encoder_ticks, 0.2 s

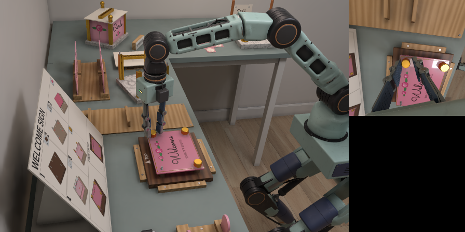R joints -1 43 -4 61 2 76 -115, 648 -17 70, -1 -1 -100, -93 -37 1, 32. Torso joints 187. Base. Camera 823 893 761, -21 -80 -57, -97 21 6
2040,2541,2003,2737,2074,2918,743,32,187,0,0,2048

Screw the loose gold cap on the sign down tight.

2039,2541,2002,2737,2074,2919,744,13,187,0,0,2048
